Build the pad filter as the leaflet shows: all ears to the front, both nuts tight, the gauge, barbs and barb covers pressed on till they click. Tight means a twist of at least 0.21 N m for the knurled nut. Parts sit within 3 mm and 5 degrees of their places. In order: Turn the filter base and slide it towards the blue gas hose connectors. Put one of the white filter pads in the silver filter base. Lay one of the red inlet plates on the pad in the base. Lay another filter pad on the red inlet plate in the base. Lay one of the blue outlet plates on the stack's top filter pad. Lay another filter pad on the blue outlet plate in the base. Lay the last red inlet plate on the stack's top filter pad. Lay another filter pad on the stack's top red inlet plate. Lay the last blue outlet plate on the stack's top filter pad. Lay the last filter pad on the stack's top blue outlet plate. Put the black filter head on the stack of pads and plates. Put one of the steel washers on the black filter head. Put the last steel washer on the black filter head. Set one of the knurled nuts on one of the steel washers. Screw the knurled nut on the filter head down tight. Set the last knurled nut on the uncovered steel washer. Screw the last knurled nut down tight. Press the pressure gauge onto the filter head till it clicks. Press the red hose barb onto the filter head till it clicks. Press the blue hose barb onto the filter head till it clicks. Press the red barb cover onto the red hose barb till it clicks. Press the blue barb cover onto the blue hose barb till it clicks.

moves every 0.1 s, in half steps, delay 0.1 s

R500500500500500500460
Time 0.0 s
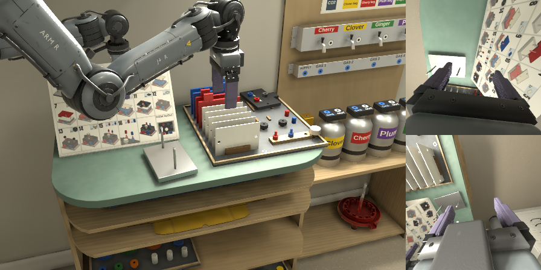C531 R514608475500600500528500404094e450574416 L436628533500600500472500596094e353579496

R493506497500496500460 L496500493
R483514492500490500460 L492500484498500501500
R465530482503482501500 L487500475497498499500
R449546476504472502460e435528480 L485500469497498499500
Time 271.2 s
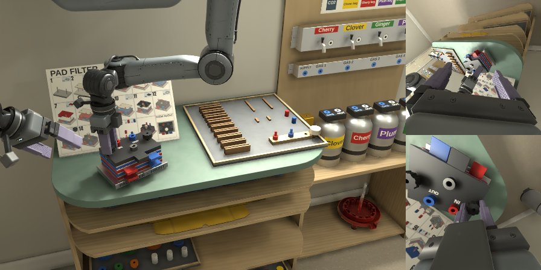C531 R430658493500600500470500405030e511593503 L417624444549573547413543524094e326537441

R501500502500602500500
R501500502500604500500
R501500502500604500500
R501500502500604500500
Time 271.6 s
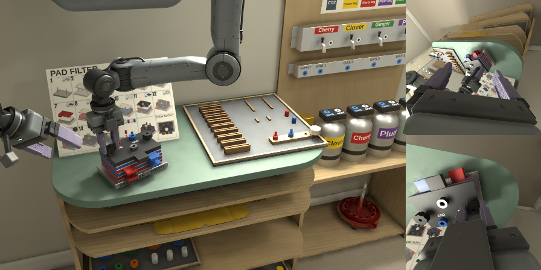C531 R430658493500600500414500450030e515594502 L417624444549573547413543524094e326537441

R501500502500604500500
R501500502500604500500
R501500502500604500500
R501500502500604500500
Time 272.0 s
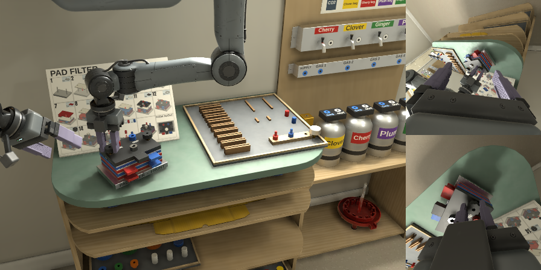C531 R430658493500600500403500525030e518593501 L417624444549573547413543524094e326537441

R501500502500604500500
R501500502500604500500
R501500502500604500500
R501500502500602500500
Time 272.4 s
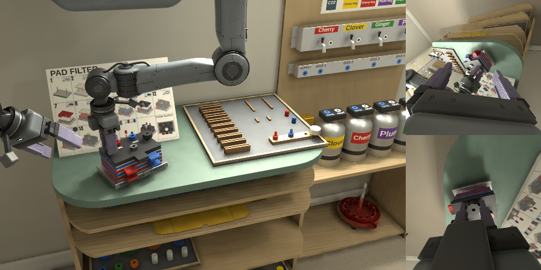C531 R430658493500600500450500586030e519593501 L417624444549573547413543524094e326537441

R501500502500602500500
R501500502500602500500
R501500502500602500500
R501500502500602500500
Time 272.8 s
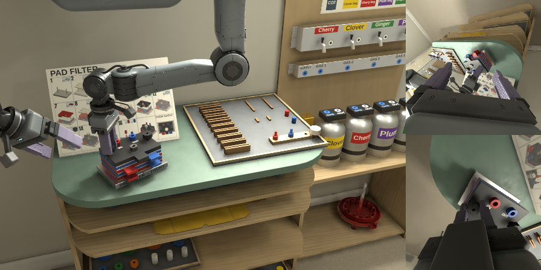C531 R430658493500600500526500597030e519593501 L417624444549573547413543524094e326537441

R501500502500602500500
R501500502500602500500e480500487
R501500502500602500500
R501500502500602500500
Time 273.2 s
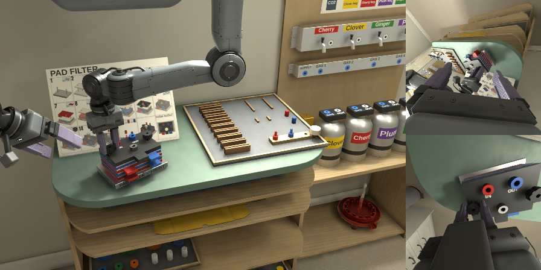C531 R430658493500600500586500550030e515593499 L417624444549573547413543524094e326537441

R501500502500602500500
R501500502500602500500
R501500502500602500500e485500484
R501500502500602500500e494500490
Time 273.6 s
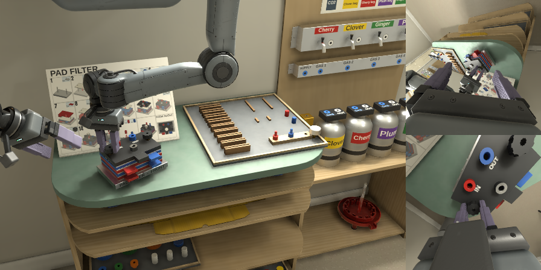C531 R430658493500600500597500474030e510593496 L417624444549573547413543524094e326537441

R501500502500600500500e497500495
R501500502500596500500e502500499
R501500502500586500500e504500502
R501500502500568500500e504500502
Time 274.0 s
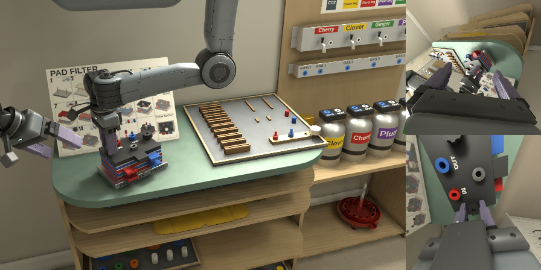C531 R430658493500600500552500415030e509593495 L417624444549573547413543524094e326537441

R501500502500548500500
R501500502500524500500
hold
hold
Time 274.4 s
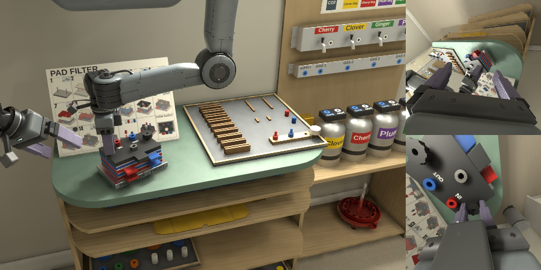C531 R430658493500600500517500401030e509593494 L417624444549573547413543524094e326537441

R501500502500500500512
hold
hold
hold
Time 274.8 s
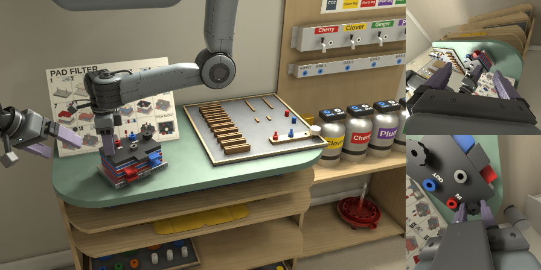C531 R430658493500600500516500401041e509593494 L417624444549573547413543524094e326537441

R499500498500494500500
R499500498500478500500
R500500500500458500500
R501500502500436500500
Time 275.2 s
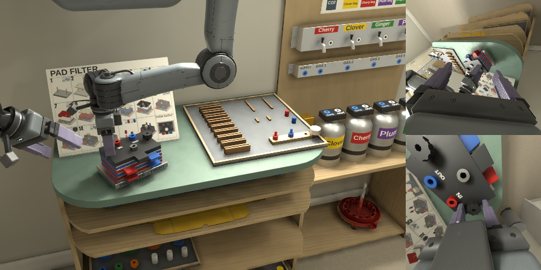C531 R430658493500600500528500404042e509593495 L417624444549573547413543524094e326537441

R500500500500418500500
R500500500500406500500
R500500500498402501500
R500498500498400501500
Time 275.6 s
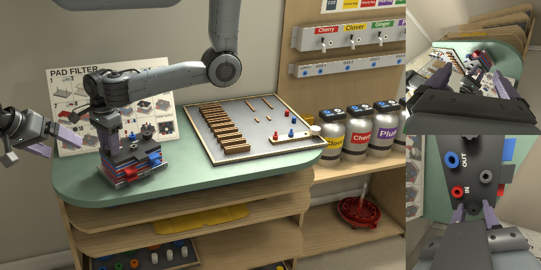C531 R430658493501600500580500440042e513593498 L417624444549573547413543524094e326537441

R500500500500398500500
R498500501500398500500
R500500500498400501500
R502498499498400501500
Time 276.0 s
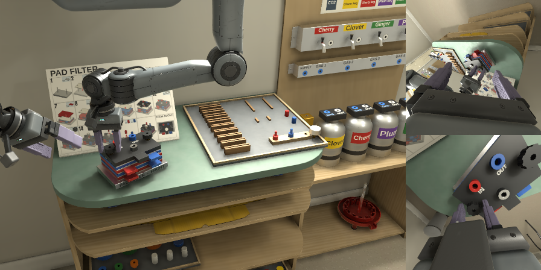C531 R430658494501600500599499514042e517593500 L417624444549573547413543524094e326537441

R500498500500398500500
R500500500500398500500
R500500500500398500500
R501500497500398500500
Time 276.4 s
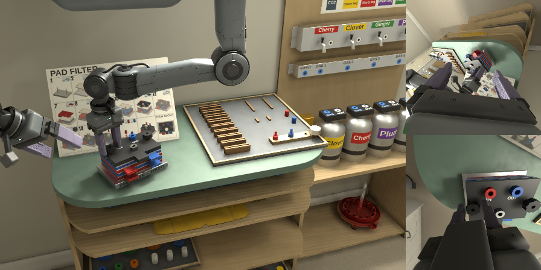C531 R430658493500600500561500580042e519593501 L417624444549573547413543524094e326537441

R498500501498400501500
R500500500497400499500
R500500500500398500500
R498500501500398500500
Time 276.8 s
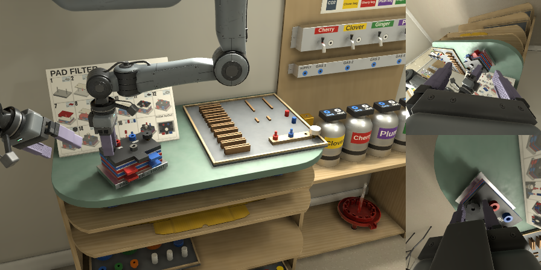C531 R430658493500600500487500599042e519593500 L417624444549573547413543524094e326537441

R498500501500400500500
R501500497500400500500
R500500500500398500500
R498500501500398500500
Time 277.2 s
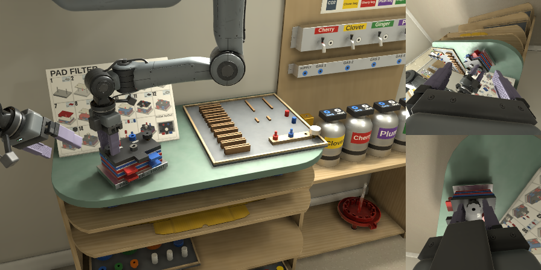C531 R430658493500600500421500561042e517593501 L417624444549573547413543524094e326537441

R500498500500400500500
R502500499500400500500
R500500500500398500500
R498500501500398500500
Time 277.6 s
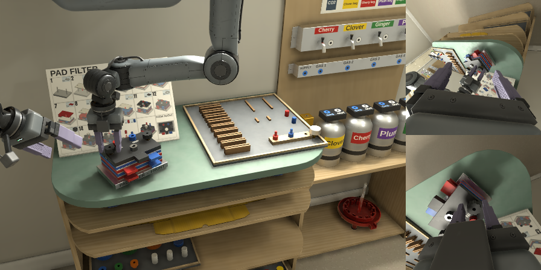C531 R430658493499600500401499488042e513593503 L417624444549573547413543524094e326537441

R500500500501398497500e476500503
R500500500501398497500e485500498
R502500499499400498500e494500499
R500500500500406500500e500500500
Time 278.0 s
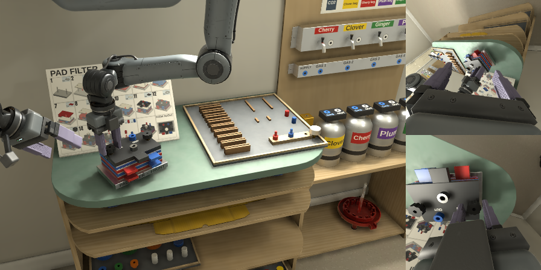C531 R430658493500600500439500421042e509593504 L417624444549573547413543524094e326537441

R500500500500416500500e502502499
R500500500500432500500
R500498500500452500500e500500500
R498500501500476500500
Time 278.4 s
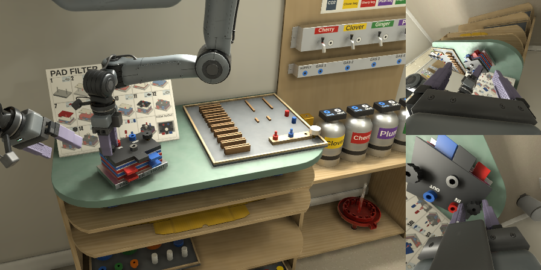C531 R430658493500600500492500400042e508593504 L417624444549573547413543524094e326537441

hold
hold
R500498500500500500460
R502500499500500500460
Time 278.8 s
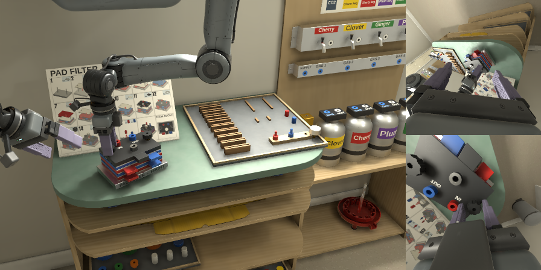C531 R430658494500600500499500400042e508593504 L417624444549573547413543524094e326537441

R500500500500500500460
R500500500500500500465
hold
hold
R499500503500504500500
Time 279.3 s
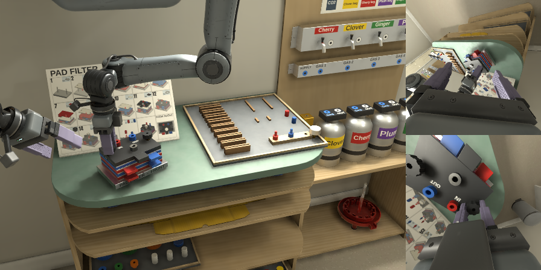C531 R430658493500600500499500400031e508593504 L417624444549573547413543524094e326537441

R499500503500522500500
R499500503500544500500
R499500503500566500500
R499500503500582500500
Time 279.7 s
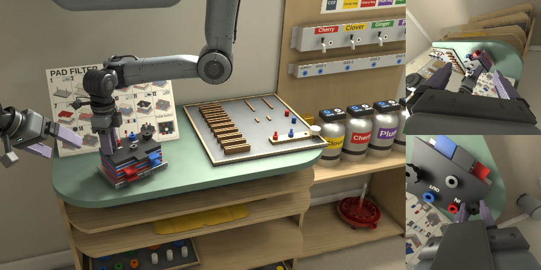C531 R430658493500600500482500402031e510593503 L417624444549573547413543524094e326537441

R499500503500592500500
R499500503500600500500
R499500503500604500500
R499500503500604500500
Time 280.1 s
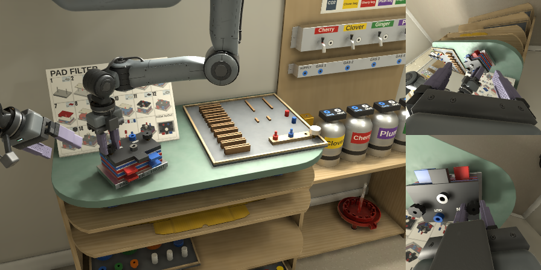C531 R430658493500600500424500435031e514593502 L417624444549573547413543524094e326537441

R499500503500602500500
R499500503500602500500
R500500504500602500500
R500500504500602500500
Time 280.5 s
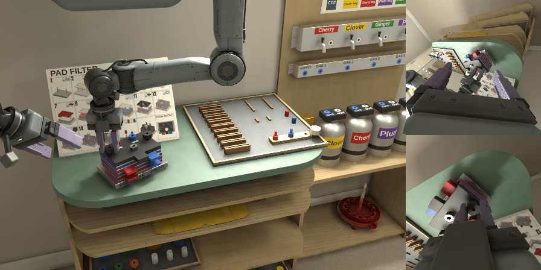C531 R430658493500600500400500508031e518593501 L417624444549573547413543524094e326537441

R502500503500602500500
R502500503500602500500
R502500503500602500500
R502500503500602500500
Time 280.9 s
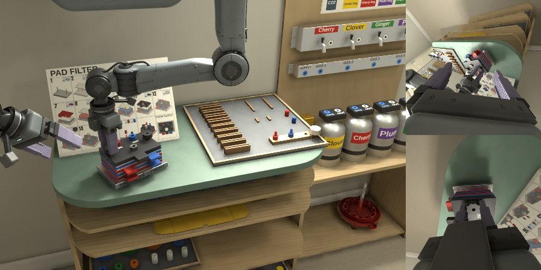C531 R430658493500600500435500576031e519593501 L417624444549573547413543524094e326537441

R502500503500602500500
R501500502500602500500
R501500502500602500500
R501500502500602500500
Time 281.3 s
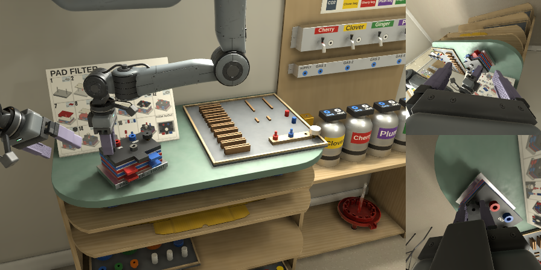C531 R430658493500600500508500600031e519593500 L417624444549573547413543524094e326537441

R501500502500602500500
R503500501500602500500
R503500501500604500500
R501500502500604500500e475500487
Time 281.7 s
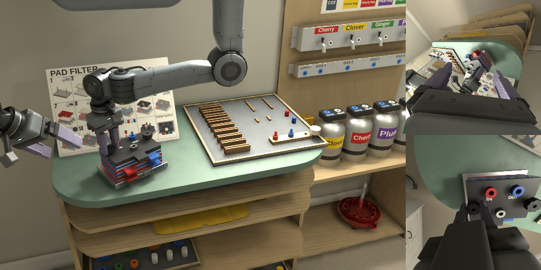C531 R430658493500600500576500565031e517593500 L417624444549573547413543524094e326537441

R501500502500602500500
R501500502500602500500
R500500500500604500500
R500500500500604500500e482500483
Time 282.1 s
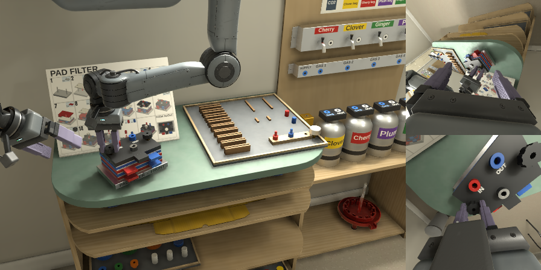C531 R430658493500600501600500493031e512593497 L417624444549573547413543524094e326537441

R500500500498604501500e495500492
R500500500498602501500e498500494
R500500500500598500500e500500496
R500500500500588500500e500498500
